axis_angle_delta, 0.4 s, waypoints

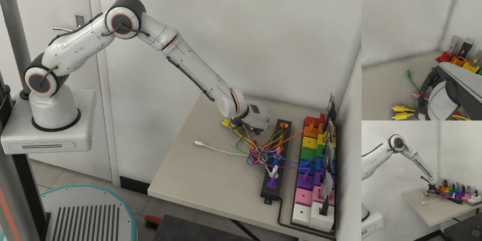R 756 15 12, -9 41 -91, 97 22 1, 0, tips 24 49 155, 27 75 157, 9 65 89, -14 62 79, -32 60 72. Base. Camera 391 -1119 919, 8 79 -61, 100 -9 2

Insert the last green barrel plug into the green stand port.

position: 1.8 -0.3 -0.2; rotation: -0.02 0.01 -1.00 11.7; thumb: 0.2 1.3 -0.6; index: 0.2 -1.1 -0.7; middle: 0.0 0.0 0.0; ring: 0.0 -0.1 0.0; little: 0.1 0.0 0.0
base: 0.0 0.0 0.0
